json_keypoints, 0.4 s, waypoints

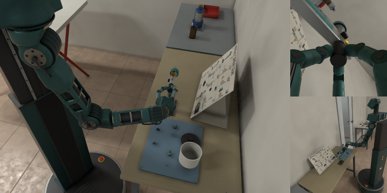R 239 480 970, -50 87 0, -33 -20 92, 20, tips 0 -18 152, 16 9 152, -16 9 153. Base. Camera 718 -205 1735, -49 52 -70, 71 70 2
{"arm": {"points": [298.7, 375.8, 969.5, 245.2, 483.6, 951.4, 231.8, 475.7, 988.3], "thumb": [0.0, -17.9, 152.3], "index": [16.0, 9.2, 152.5], "middle": [-16.0, 9.3, 152.6]}, "base": [0.0, 0.0, 0.000]}

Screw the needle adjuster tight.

{"arm": {"points": [299.2, 375.8, 968.5, 233.6, 476.6, 958.2, 244.2, 482.6, 980.1], "thumb": [0.0, -10.1, 148.7], "index": [6.4, 3.7, 147.6], "middle": [-5.4, 3.2, 146.8]}, "base": [0.0, 0.0, -0.001]}
